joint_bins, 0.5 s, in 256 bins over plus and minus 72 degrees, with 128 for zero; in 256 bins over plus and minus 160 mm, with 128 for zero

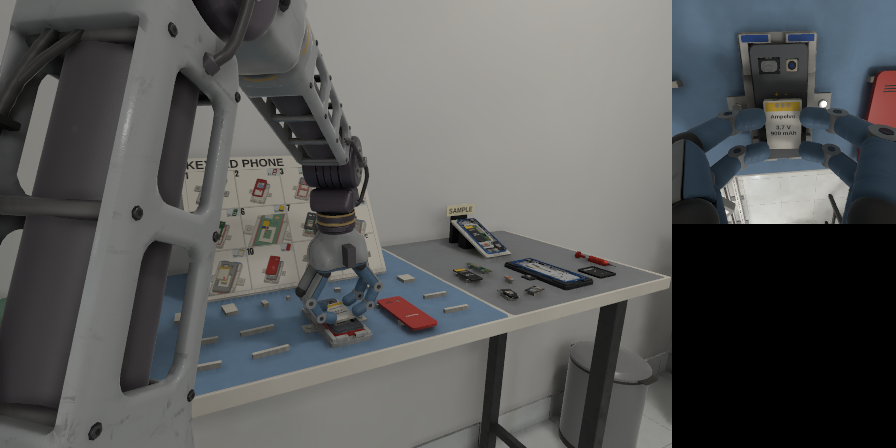R joints -7 16 103 -1 56 52, 842 63 27, 9 -1 -100, 72 -69 7, 28, tips 18 -23 130, 18 21 130, -18 21 130, -18 -22 131. Torso joints 198. Base. Camera 279 -164 323, 90 37 -23, 38 -92 0

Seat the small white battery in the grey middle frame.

128 129 128 127 129 128 27 128 128 128 128 128 128 128 128 128 128 128 128 128 128 128 128
